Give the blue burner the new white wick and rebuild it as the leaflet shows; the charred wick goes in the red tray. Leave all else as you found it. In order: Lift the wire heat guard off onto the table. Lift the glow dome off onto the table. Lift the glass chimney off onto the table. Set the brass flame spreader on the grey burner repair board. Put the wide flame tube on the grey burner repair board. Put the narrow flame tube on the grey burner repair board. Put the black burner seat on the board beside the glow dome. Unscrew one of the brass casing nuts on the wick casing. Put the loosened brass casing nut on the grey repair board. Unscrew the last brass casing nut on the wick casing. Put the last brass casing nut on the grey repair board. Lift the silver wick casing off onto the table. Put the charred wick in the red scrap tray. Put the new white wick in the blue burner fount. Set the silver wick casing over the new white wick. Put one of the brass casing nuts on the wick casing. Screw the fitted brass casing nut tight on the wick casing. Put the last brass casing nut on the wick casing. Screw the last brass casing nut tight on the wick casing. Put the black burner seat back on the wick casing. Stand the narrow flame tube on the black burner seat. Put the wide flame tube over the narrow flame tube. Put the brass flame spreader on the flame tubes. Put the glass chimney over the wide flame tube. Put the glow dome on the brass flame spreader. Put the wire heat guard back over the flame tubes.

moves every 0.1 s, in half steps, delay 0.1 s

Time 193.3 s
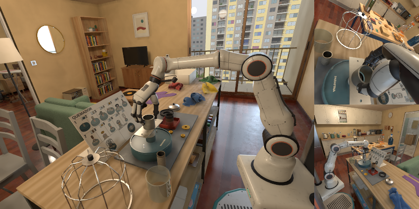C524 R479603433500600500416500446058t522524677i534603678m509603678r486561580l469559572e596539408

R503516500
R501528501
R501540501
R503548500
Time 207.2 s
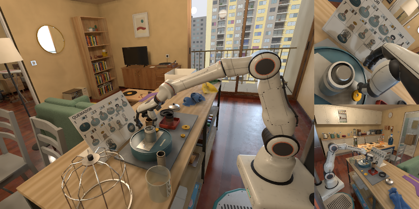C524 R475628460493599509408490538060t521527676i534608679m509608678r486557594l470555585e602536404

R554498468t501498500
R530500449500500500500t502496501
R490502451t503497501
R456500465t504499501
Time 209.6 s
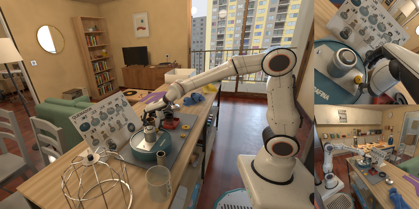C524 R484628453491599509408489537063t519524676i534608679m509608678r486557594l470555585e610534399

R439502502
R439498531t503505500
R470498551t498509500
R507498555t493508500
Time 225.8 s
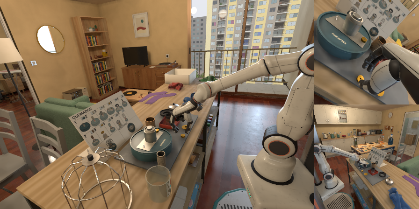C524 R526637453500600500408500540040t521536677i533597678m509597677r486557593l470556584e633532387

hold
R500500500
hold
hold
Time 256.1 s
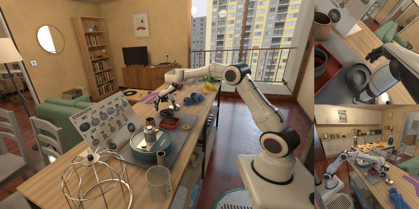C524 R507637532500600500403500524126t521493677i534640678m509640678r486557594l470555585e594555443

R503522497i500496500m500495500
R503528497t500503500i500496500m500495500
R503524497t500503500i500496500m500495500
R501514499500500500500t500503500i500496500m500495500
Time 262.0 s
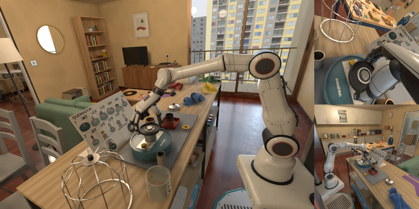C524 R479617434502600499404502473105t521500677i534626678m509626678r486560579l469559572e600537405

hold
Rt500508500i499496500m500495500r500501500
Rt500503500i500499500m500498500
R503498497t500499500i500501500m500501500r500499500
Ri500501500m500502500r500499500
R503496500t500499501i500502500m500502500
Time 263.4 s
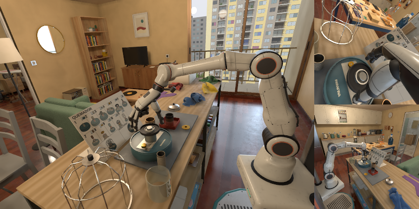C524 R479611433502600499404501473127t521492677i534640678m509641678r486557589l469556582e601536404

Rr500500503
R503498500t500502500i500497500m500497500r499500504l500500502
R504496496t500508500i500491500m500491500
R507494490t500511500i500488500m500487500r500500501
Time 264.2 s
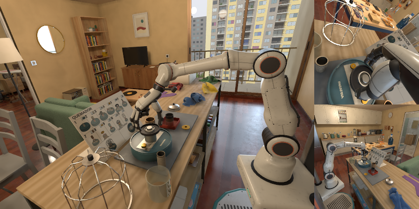C524 R481609428502600499404501473087t521511677i534619678m509619678r486557594l469556585e604535402

R516492461t500509500i500488500m500488500
R515498462501500501500t500510500i500495500m500495500
R515506460t500502500m499500500
R518510457t500502500i500497500m500498500r500500499l501500499
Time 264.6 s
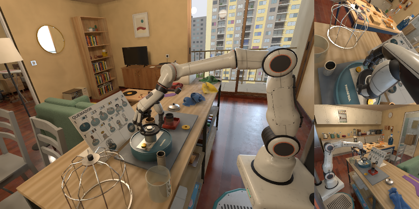C524 R484609419501600500404501473067t521522677i534609678m509610678r486557594l469556585e610534398

R519514455i500498500m500498500r499500500l501500500
R519516452t500505500m500497500
R519518452t500505500i499498500r500500499l500500499
R519518455t500502500i499500500r501500500l501500500
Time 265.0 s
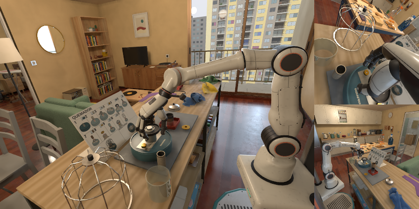C524 R487613411501600500404501473062t521524677i534607678m509607678r485557594l470556585e614533396

R519518455t500501500l501500500
R518518457499500501500i500501500r500500501l500500501
R515516460
R514514464
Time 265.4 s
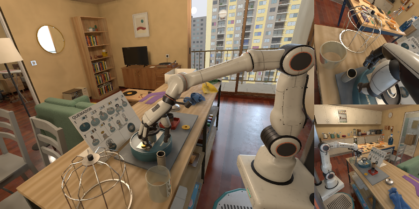C524 R490617400501600500404501473060t521526677i533607678m509607678r486557594l470555585e620532394

R513512471501498501500
R512510478
R508506485
R505502488
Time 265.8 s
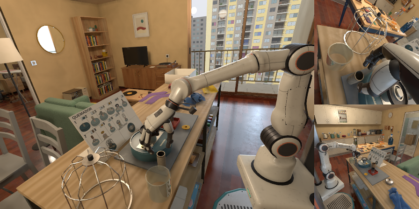C524 R492620395500600501404500472060t521526677i533607678m509607678r486557594l470555585e622532393

R503500494
hold
hold
hold
R503510500t500503500i501497500m500498500
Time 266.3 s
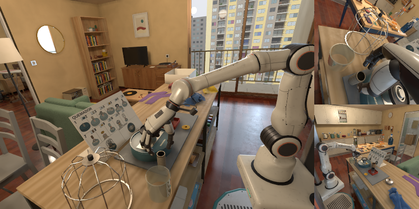C524 R493620394500600500404500472060t521526677i533607678m509607678r486557594l470555585e622532393

R503524500t500506500i501495500m500496500
R503538500i500495500m500496500
R503542500t500505500i500495500m500496500
R503536500t500505500i500495500m500496500
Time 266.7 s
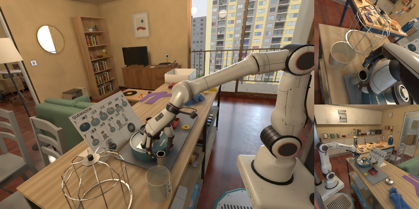C524 R493625394500600500404500472051t521531677i534602678m509603678r486557594l470555585e621532393

R503528500t500505500i500495500m500496500
R501514501t500505500i500495500m500496500
Rt500505500i500495500m500496501
Rt500505500i500495500m500496501
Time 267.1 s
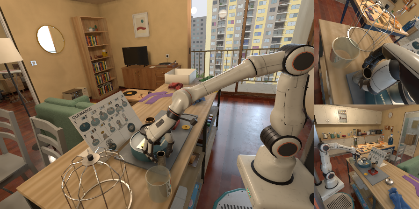C524 R493631394500600500404500472039t522536677i534596678m509598678r486557594l470555585e619532393

Rt500501500i500498500m500495500
Ri500500499m500494499
Rt500500499m500494499
Rt500508498i499496499m500499499r500500499l501500499
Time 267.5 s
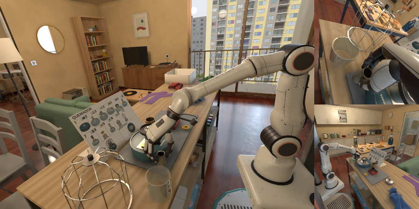C524 R493631394500600500404500472035t521537677i534593678m509592678r486557594l470555585e619532393

Rt501513498i499494500m500498499r500500496l501500496
Rt500510498i499496500m500499499
Ri499495499m500497499r500500496l501501496
Rt501509498m500496498r500500496l501501496
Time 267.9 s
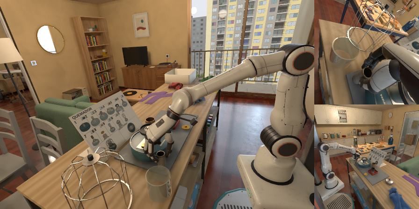C524 R493631394500600500404500472032t521539677i534593678m509593678r486557590l470556581e619532393

Rt501510498i499494498m500495498r500500496
R500500500r500501496l500501497
Rt502511498r500501496l500501497
Rr499501496l500501497
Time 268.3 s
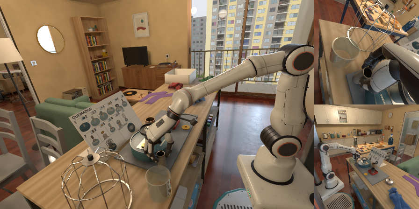C524 R493631393500600500404500472032t521539677i533592678m509593678r486557585l470557577e619532393

Rr499501497l500501497
Rr499501497
Rt502512498r500502498l500501498
R501490501t502512497
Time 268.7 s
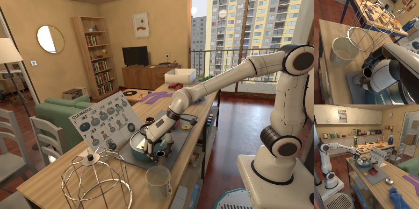C524 R493631393500600500404500472032t521539677i534592678m509593678r486558581l469558574e619532393

R501474501t502513497i499493499r500502499
R498448509r499502499
R493426523i499492498m500494498
R488412537t502513497
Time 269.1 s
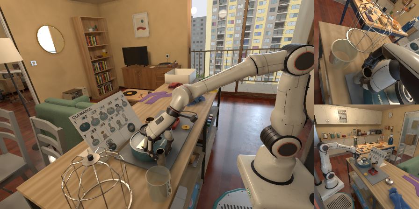C524 R492624395500600500404500472032t521540677i534593678m509593678r486561579l469559572e621532393

R484408548
R482410556
R479414562499502499500
R477420568
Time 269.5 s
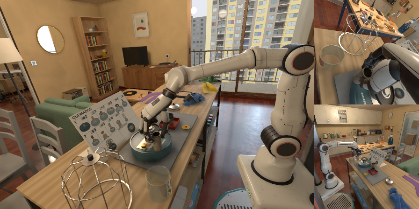C524 R489604405500600500404500472032t521540677i534593678m509593678r485561579l469559572e618532394

R474428576
R473440583
R472454588
R474474579
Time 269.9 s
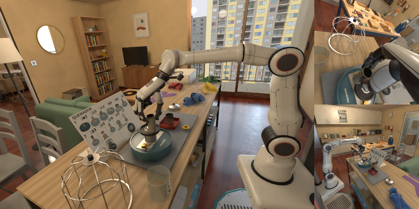C524 R483590422500600499404500473032t521540677i534593678m509593678r485561579l469559572e608534400

R479496562
R486514539
R497526516
R501522501
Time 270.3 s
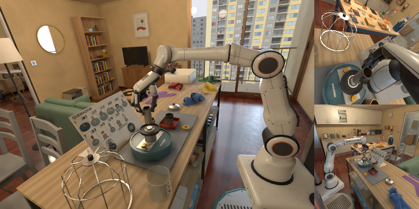C524 R479590434501600499404500473032t521540677i534593678m509593678r485561579l469559572e602536404

R504510498
hold
hold
hold
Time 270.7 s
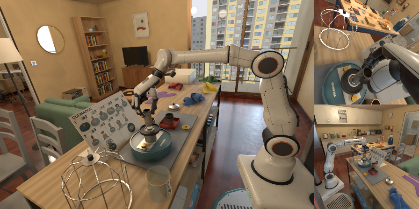C524 R479593434500600500404500473032t521540677i534593678m509593678r485561579l469559572e602536404

hold
hold
hold
R503496500
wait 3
R504506501496500502500
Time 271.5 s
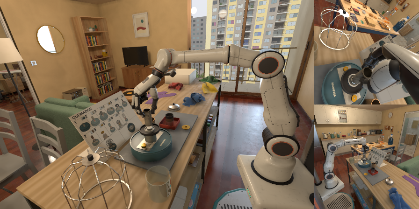C524 R479593434500600500404500473032t521540677i534593678m509593678r485561579l469559572e602536404

R507512501493500502500
R507516501
R504514501499500501500
R501512499
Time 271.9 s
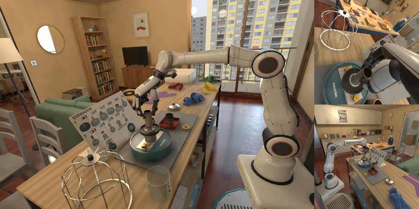C524 R480595434500600497404499473032t521540677i534593678m509593678r485561579l469559572e603536404

R503510500
R503510500
R501510501
R501510499
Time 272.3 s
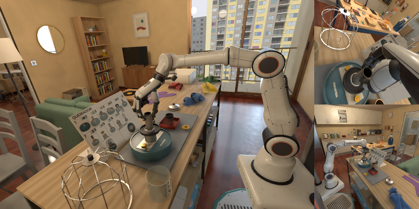C524 R480598434499600496404498473032t521540677i534593678m509593678r485561579l469559572e603536404

R501508499
R503504500
Ri499491498m499495499
hold
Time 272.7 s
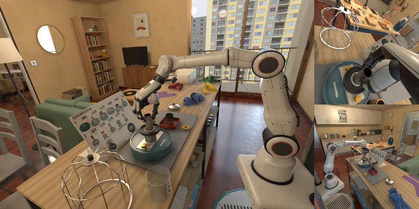C524 R480600434499600496404498473032t521540677i534592678m509593678r485561579l469559572e603536404

hold
Rt501507499i499496499m500498499
R503498497t500501500i499500500m501500500
Rt500499500i500501500m500501500
Rt500499500i500502500m500502500
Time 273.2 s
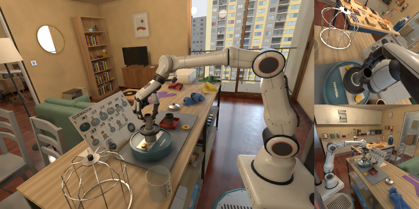C524 R480600434499600496404498473034t521538677i534594678m509594678r485561579l469559572e603536404

R503498500t500498500i500502500m500502500
R503494500t500498500i500503500m500503500
R503480500t500492500i500507500m500508500r500498505l501498504
R501462501t500488500i500512500m500512500l500498504
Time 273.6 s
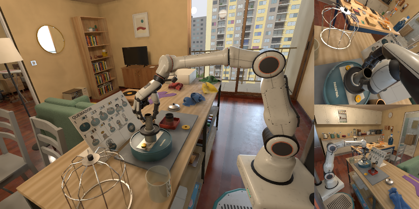C524 R480598434499600496404498473043t521534677i534598678m509599678r485560581l469559573e603536404

R501444501t500485500i500515500m500515500r501496506l501497508
R502438504t500484499i500516499m500516499r500499507l500499505
R501454520r500499506l501500504
R499482540i500506500m500505500r500501505l501500502
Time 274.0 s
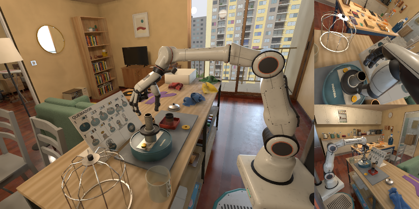C524 R480587435499600497404498473081t521516677i534617678m509618678r486557590l469556581e602536405

R496516561r500500503l501499503
R495540577501500499500r500500503l500500502
R496556580l500500502
R496562580503500500500
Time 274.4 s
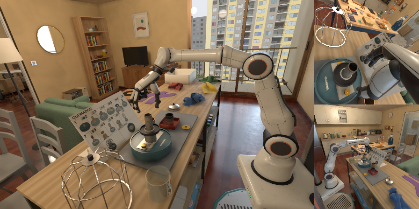C524 R479594450500600497404499473084t521514676i534620678m509619678r486557594l469556584e596539411

R497566575
R498564571
R498560565503500500500
R497556560
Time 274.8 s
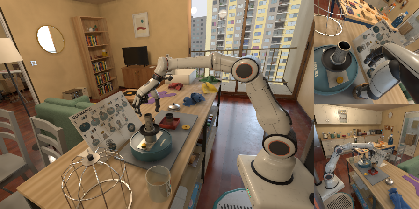C524 R478607465500600498404499472084t521514676i534619678m509619678r486557594l469556584e592543418

R499554558504500501500
R499550555
R498540544
R499528528
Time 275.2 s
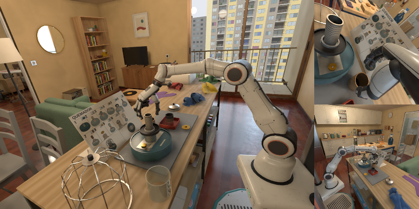C524 R477619477500600499404500472084t521514676i534619678m509619678r486557594l469556584e587548425

R501512514
hold
hold
hold
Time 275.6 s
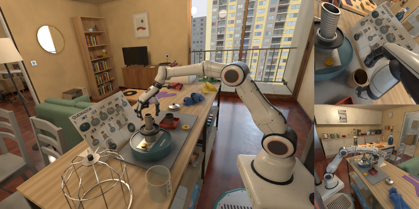C524 R477621480500600499404500472084t521514676i534619678m509619678r486557594l469556584e585550427

R503508497t501504501i500498500m500497500
R503522497t501506501i500495500m500495500
R503534497t500505500m500495500
R503538500t500503500i500495500m500495500
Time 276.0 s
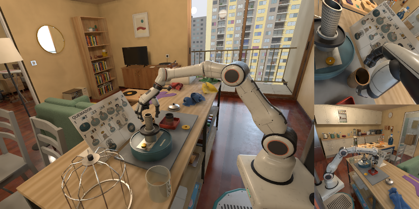C524 R477625480500600500404500472076t522518677i534616678m509615678r486557594l469556584e585550427

R503534500t500503500i500495500m500495500
R503524500t500504500i500495500m500495500
R503512497i500495500m500495500
Rt500504500i500495500m500495500
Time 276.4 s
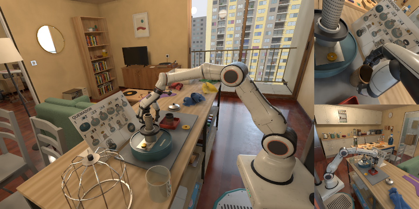C524 R477632480500600500404500472064t522523677i534609678m509608678r486557594l469556584e585550428

Rt500504500i500494500m500495500
R501498499t500499500i500494500m500495500
Rt500499500i500499500m500500499
Rt500507499i499498499m500498499r500500499l501500499
Rt501515498i499496499m500496499r500500496l501501496
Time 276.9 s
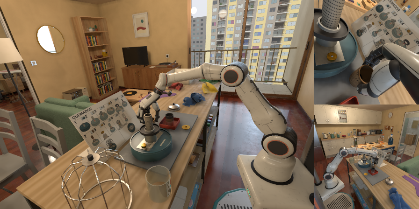C524 R477632480500600500404500472061t521522677i534604678m509605678r486557594l469556584e585550428

Rt501518498i499493499m500493499
Rt501516498m500493498r500500496l501501496
Rt501516498i499492499m500491498r500500496l501501497
R501496499r500500496l501501497
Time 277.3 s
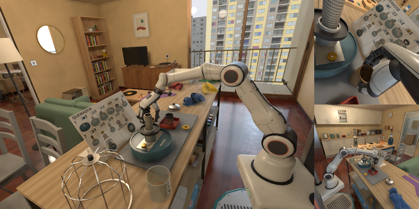C524 R477632480500600500404500472058t522525677i533604678m509605678r486557589l470557580e585550428

R501478499r500501496l500501497
R501456496m500492498r500501496l500500497
R502428483r500501496l500501497
R503408467
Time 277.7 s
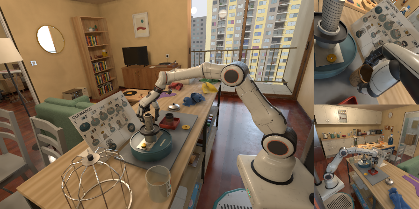C524 R477626479500600500404500472057t522525677i533604678m509604678r486558584l470558575e586549426

R503396455r499501497l500501497
R503398446501500499500
R504400442r499502498
R504400442
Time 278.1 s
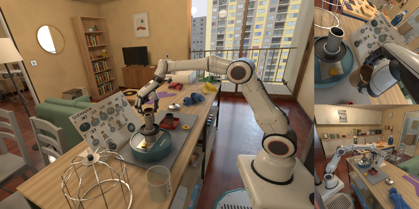C524 R477607471500600500404500473057t522525677i533604678m509604678r486559580l469559573e589545421

R506400443
R503400443
R504404442
R504412439
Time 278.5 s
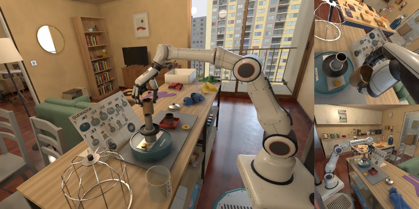C524 R478586459500600501404500473057t522525677i533604678m509604678r486560580l469559572e592542415

R506440430
R506470419
R506498419
R507518433
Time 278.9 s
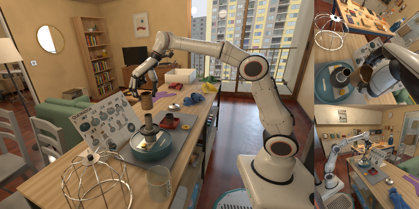C524 R479573441500600501404500473057t522525677i533604678m509604678r486560580l469559572e597538407

R505550462
R503572484
R503570497
R503546500
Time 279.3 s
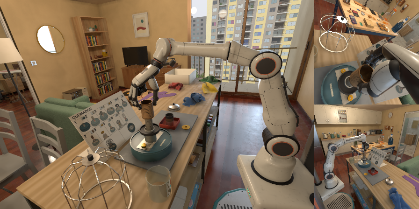C524 R479585434501600500404501472057t522525677i533604678m509604678r486560580l469559572e602536404

R503522500
hold
hold
hold
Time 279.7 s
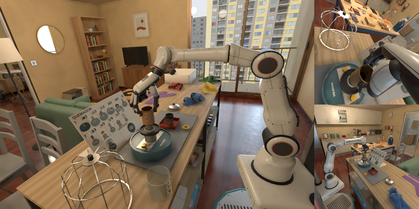C524 R479590434500600500404500472057t522525677i533604678m509604678r486560580l469559572e602536404

R503510500t500516498i500492499r500502499
R504524498
R504528498501500499500
R504524498
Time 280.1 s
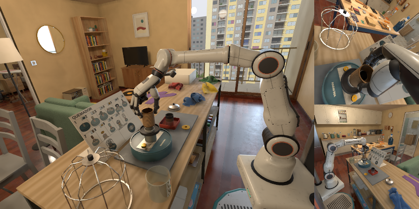C524 R479594433501600500404501472057t521525677i534603678m509604678r486561579l469559572e602536403

R503520500
R503518500
R503514500
R501510499
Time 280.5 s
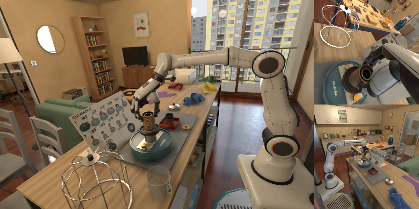C524 R479599433501600501404501472057t521525677i534603678m509604678r486561579l469559572e602536403

R501508499
R503514500
hold
hold
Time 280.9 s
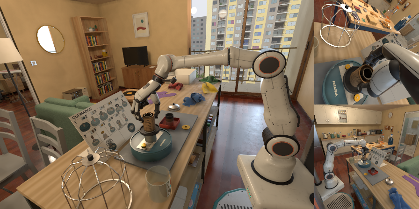C524 R479601433501600501404501473057t521525677i534603678m509604678r486561579l469559572e603536403

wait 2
R503498500t501509499i499497499m500496499
R504498498t500501500i500499500m500499500
Rt500499500i500501500m500501500
Rt500498500i500502500m500502500
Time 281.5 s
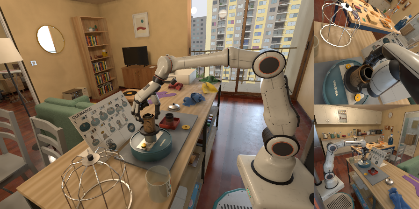C524 R479601433501600501404501473061t521523677i534605678m509605678r486561579l469559572e603536403

Rt500498500i500502500m500502500
R501494499t500498500i500503500m500503500
R501478499t500496500i500508500m500506500r500498505l500498505
R503462500t501498500i500507500l500498504
R503444503r500497509l501498508
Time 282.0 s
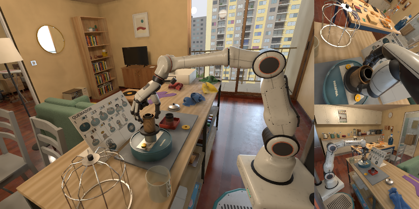C524 R479598433501600501404501472070t521520677i534611678m509611678r486560582l469558575e603536403

R506438505500498500500i499500500r500499506l501499505
R526448518499490499500t500501500r500500505l500500504
R549466536499482499500r500500503l500500502
R566488552500474500500r500500503l501500502
